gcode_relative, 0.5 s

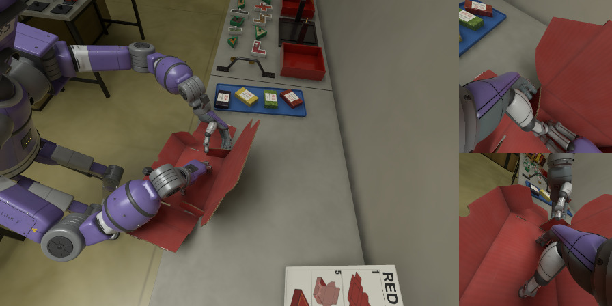R 613 -29 795, 2 2 -100, 44 90 3, 96, tips 16 -12 122, 21 106 124, 5 107 125, -12 107 121. L 677 76 854, 7 -78 -62, -77 -44 47, 70, tips 15 -5 125, 23 -93 125, 4 -87 125, -12 -89 121. Base. Camera 739 -380 1528, -2 55 -83, 99 12 6

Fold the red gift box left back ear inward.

T1 G91 G1 X0.0 Y0.0 Z0.0 A0.0 B0.0 C0.0 S88.0
T2 G91 G1 X0.4 Y0.2 Z0.2 A0.0 B0.0 C0.0 S52.4
T2 M100 (index) -0.1 3.6 -0.7
